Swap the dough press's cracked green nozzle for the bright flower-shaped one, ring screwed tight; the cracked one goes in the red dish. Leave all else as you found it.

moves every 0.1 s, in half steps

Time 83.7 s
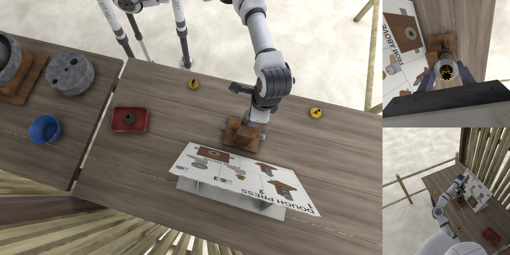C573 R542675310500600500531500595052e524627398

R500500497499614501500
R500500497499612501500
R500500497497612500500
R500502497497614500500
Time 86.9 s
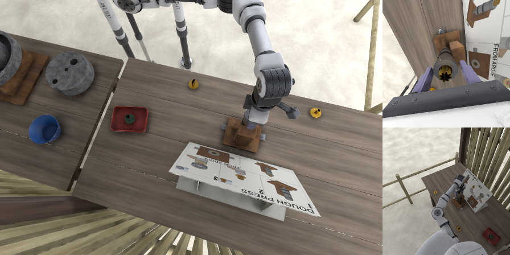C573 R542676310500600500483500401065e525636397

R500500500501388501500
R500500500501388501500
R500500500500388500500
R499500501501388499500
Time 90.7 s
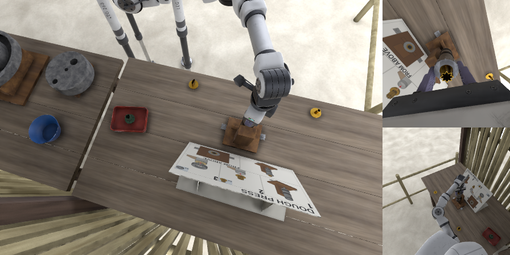C573 R542676310501600501560499580052e524629398

R501502496497604503500
R501502496497604503500
R501502496497604503500
R500502497497604503500
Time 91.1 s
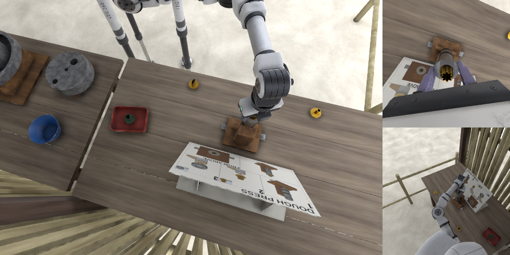C573 R542676310501600501599499514052e524631398

R500502497497604503500
R500502497499606504500
R500502497499606504500
R500502497499604504500
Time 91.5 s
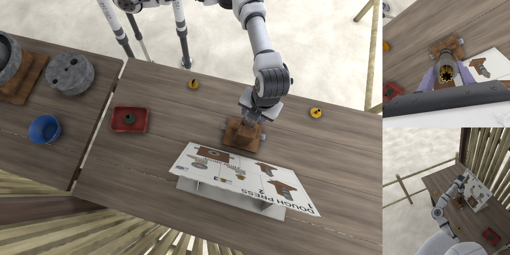C573 R542676310501600500580499440052e525633398

R500502497500604503500
R500502497500604503500
R500502497500606503500
R500502497501606501500
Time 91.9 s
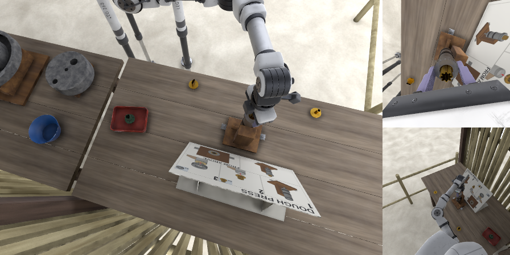C573 R542676310500600499514499401052e525634398

R500502497501604501500
R499502499500600500500
R499502499500584500500
R499502499500566500500
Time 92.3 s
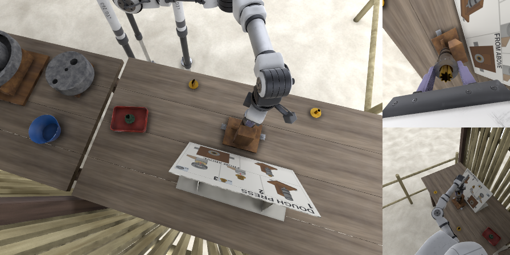C573 R542676310500600500449500414052e525635398

R499502499500556500500
R499502499500552500500
R499502499500552500500
R499502499500552500500
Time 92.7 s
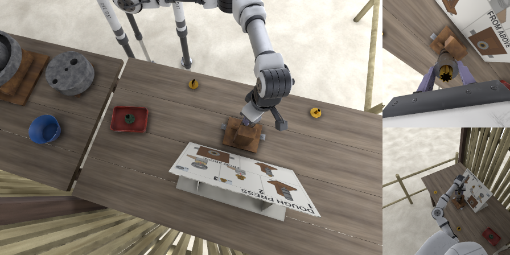C573 R542676310500600500422500437053e525636397

R499502499500538500500
R499502499500520500490
R499502499500508500490
R500502500500506500490
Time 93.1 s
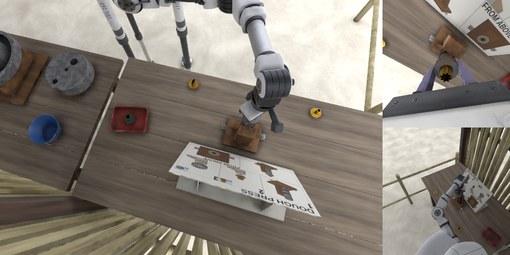C573 R542676310500600500416500446053e525636397

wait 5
R500502497499504501513
hold
hold
hold
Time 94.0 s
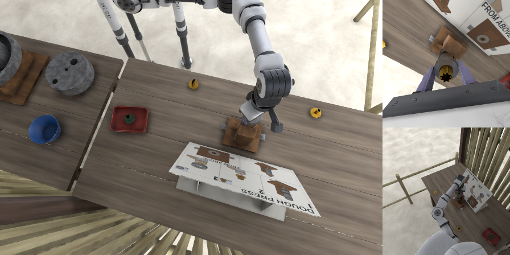C573 R542676310500600500415500447061e525636397

hold
hold
R500488503500500500540
R501468501500500500540
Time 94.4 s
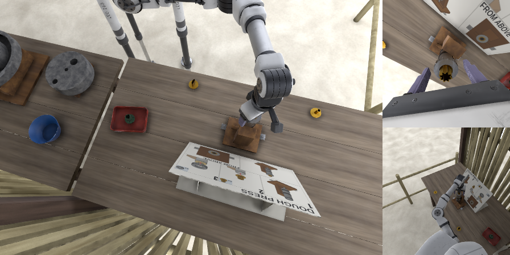C573 R542675310500600500415500448087e525636397

R499442501500500500530e491462497
R496416504e484436499
R486408517e487440507
R468416533
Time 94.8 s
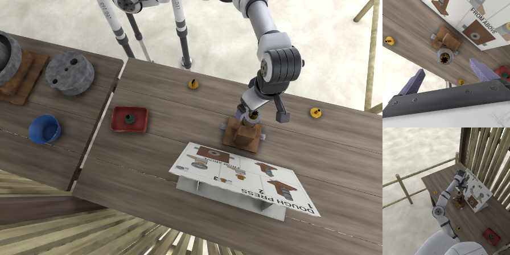C573 R540657312500600500415500448110e523625397

R463436542
R467454537
R478472526
hold
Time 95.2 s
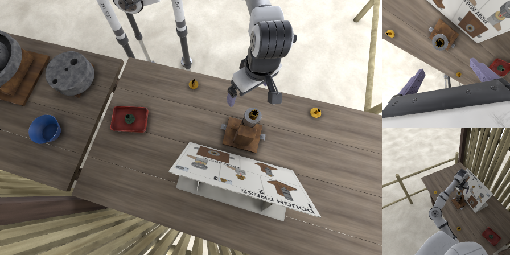C573 R534649319500600500415500448110e523620404

R499498501500500500500
hold
hold
hold
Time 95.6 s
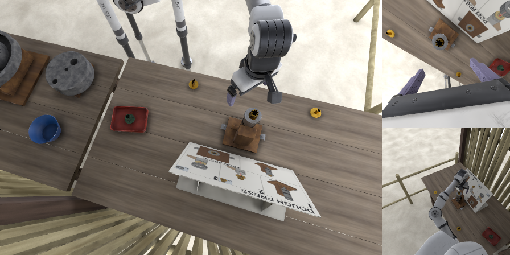C573 R534649319500600500415500448110e523620404

hold
hold
hold
hold
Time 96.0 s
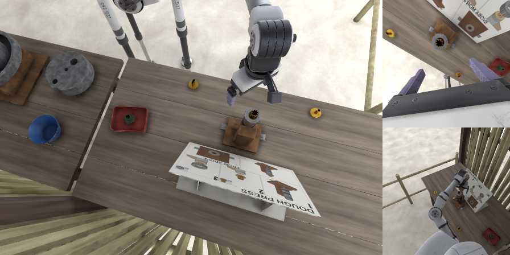C573 R534649319500600500415500448110e523620404

done
